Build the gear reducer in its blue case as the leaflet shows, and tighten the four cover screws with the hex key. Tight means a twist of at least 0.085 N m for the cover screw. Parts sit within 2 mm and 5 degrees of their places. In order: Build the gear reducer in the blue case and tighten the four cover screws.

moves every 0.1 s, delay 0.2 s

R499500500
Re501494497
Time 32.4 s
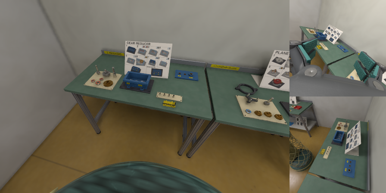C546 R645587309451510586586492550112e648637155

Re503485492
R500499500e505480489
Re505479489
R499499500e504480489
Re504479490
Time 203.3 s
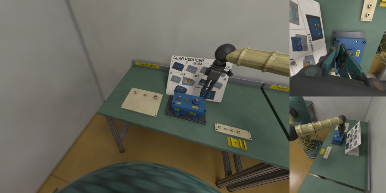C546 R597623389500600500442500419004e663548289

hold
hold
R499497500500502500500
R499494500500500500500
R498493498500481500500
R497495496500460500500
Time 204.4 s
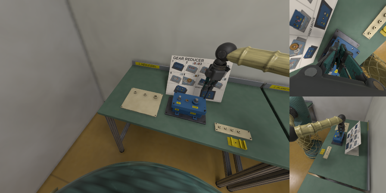C546 R596621387500600500508500400004e664549288

R502500495499449500500
R503500496500450501500
R504500497500450501500e504506495
R505500498500450500500e503507497
R505500499500450500500e503506497
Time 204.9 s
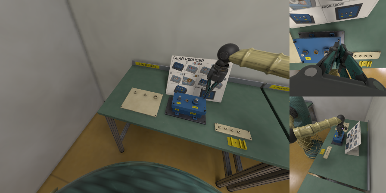C546 R598621384499600500586500449004e666552285

R505499500500450500500e502505498
R505499500500450500500e502505498
R504500502500450500500e501506500
R504500503500450500500
R504500504500450500500
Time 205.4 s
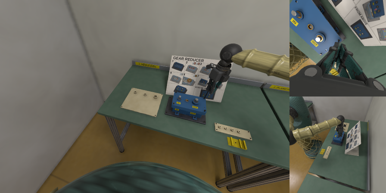C546 R601621384500600500592500539004e668555284

R503499504500450500500
R501499504500451500500
R501500505500450500500e499505503
R500500506500450500500e499507504
R499500505500449500500e498506505
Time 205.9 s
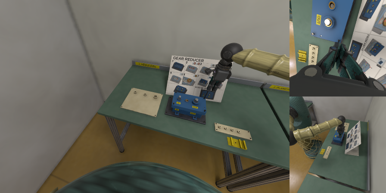C546 R602621386500600500524500597004e668556284

R497499505500448500500e497503506
R496499505500448500500e497504506
R496499505500448500500
R496501504500448500500
R495501502500448500500
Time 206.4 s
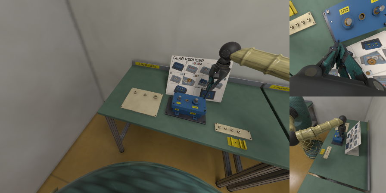C546 R602621389500600500434500575004e667559287

R494501501500449500500e499505503
R495503501500465500500
R498506500500487500500
R501504500500515500500
R503501499500538500500
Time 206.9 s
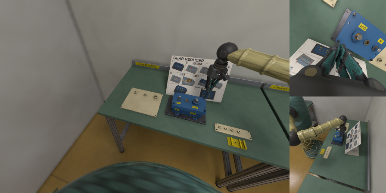C546 R599623390500600500400500505004e666561289

R504500498500549500500
R504500496500552500500e503500495
R504500496500552500500
R503500495500552500500
R502500495500552500500
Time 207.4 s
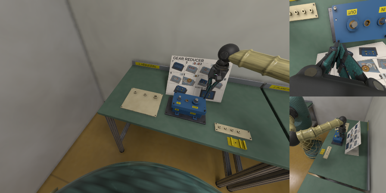C546 R602623389500600501431500572004e666560287

R500500494499551500500e502499496
R499500494499549500500e501500498
R498500494500549500500e502498496
R497500494500550500500e501496497
R496500495499550500500e500497499
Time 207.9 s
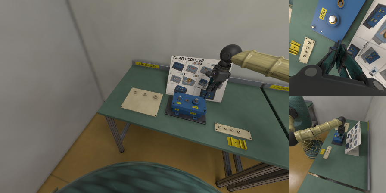C546 R602623387500600500518500598004e667558285

R496500496499550500500e500496499
R495500496500549500500e500496499
R494500497500550500500e499497501
R494500498500550501500e499497501
R494500499499549501500e498495502
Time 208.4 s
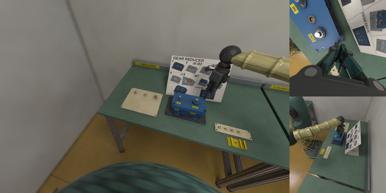C546 R601623384501600501590499544004e668556284

R494500500499549500500e497496504
R494500501500550500500e497497504
R494500502500551500500e498497503
R495500503500551501500
R496500504500552501500
